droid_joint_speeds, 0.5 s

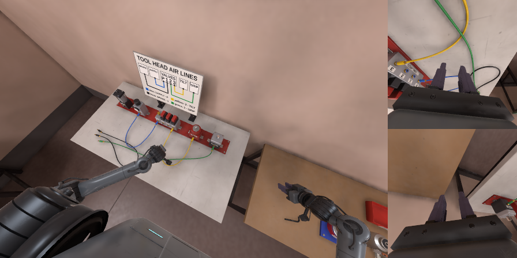R joints -7 41 9 91 -68 -31 38, 425 -427 164, 34 22 -91, -53 85 0, 32. L joints -18 38 -30 112 17 -83 92, 302 332 112, 16 37 -92, -92 39 0, 32. Torso joints 689. Base. Camera 214 25 948, 37 17 -91, 42 -91 0

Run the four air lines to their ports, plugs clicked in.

[0.00, 0.00, 0.00, 0.00, 0.00, 0.00, 0.00, 0.66, -0.52, -0.46, 1.09, -0.04, -0.18, 0.07, 0.00, 0.66, 0.001, 0.000, 0.000, 0.000]
